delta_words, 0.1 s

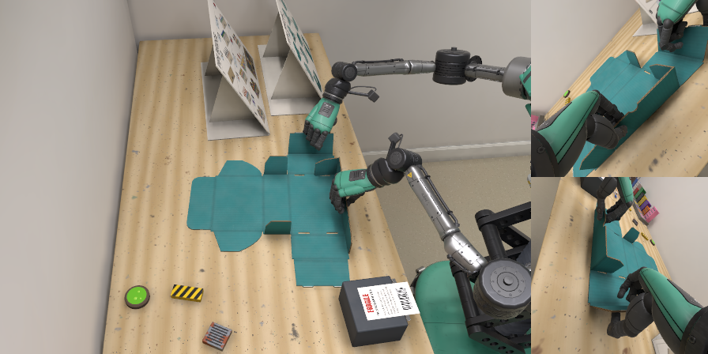R 174 959 1025, -12 99 -1, -46 -6 -89, 17, tips 17 18 107, 19 55 108, 6 44 74, -10 40 66, -21 39 60. L 216 943 802, -4 100 2, 97 5 -22, 0, tips 15 -36 122, 21 -49 125, 4 -47 124, -12 -47 122, -27 -49 109. Base. Camera 1001, 1 73 68, 100 -2 0

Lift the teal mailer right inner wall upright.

R left 2 down 1 away 5 tipaway 1 close 3t500503499i500499499m500500500r500500501l500500500 L right 1 down 7 away 2 tipaway 0t501473488i497521489m501506497r500500500l500500500 B500500500
